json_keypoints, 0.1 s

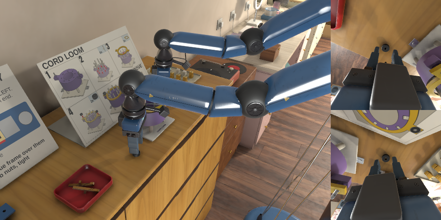R 690 -84 1071, 0 0 -100, 21 -98 0, 36. L 699 244 1070, 0 0 -100, 5 -100 0, 38. Camera 464 869 1676, 18 -80 -58, -97 -23 2
{"right": {"points": [690.0, -83.5, 1190.9, 684.0, -56.1, 1070.9, 696.0, -111.2, 1070.9]}, "left": {"points": [698.2, 244.7, 1190.4, 700.1, 215.4, 1070.5, 697.2, 273.5, 1070.3]}}

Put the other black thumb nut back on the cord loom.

{"right": {"points": [690.2, -83.5, 1187.1, 684.2, -56.1, 1067.1, 696.2, -111.2, 1067.1]}, "left": {"points": [699.1, 244.8, 1187.1, 700.4, 215.4, 1067.2, 697.5, 273.5, 1067.1]}}
